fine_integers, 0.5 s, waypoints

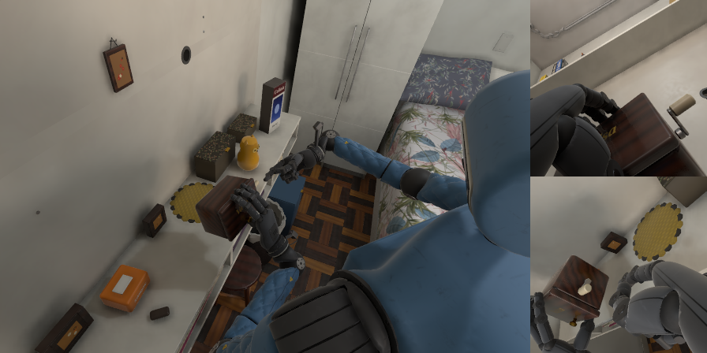R 511 14 218, -74 68 -4, 59 61 -52, 0, tips 35 77 95, 30 110 120, 6 40 65, -13 38 59. L 461 184 223, 82 57 5, 4 3 -100, 96, tips 17 15 121, 29 -105 123, 6 -102 125, -18 -105 122. Camera -24 395 823, 64 -36 -68, -42 -90 9
51080,1434,21791,-9753,-12906,-1481,0,3526,7732,9478,2957,11047,12044,560,4000,6459,-1306,3798,5938,46069,18413,22323,-13889,7245,-7656,9600,1699,1546,12076,2899,-10506,12301,560,-10225,12538,-1783,-10534,12166

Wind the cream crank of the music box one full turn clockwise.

51551,618,21789,-9760,-12918,-1470,0,3582,7739,9544,2932,11012,12060,560,3985,6530,-1289,3802,5928,46974,18197,22082,-13862,7224,-7671,8763,1474,-957,12376,2899,-7106,12601,560,-8225,12539,-2083,-9937,12265
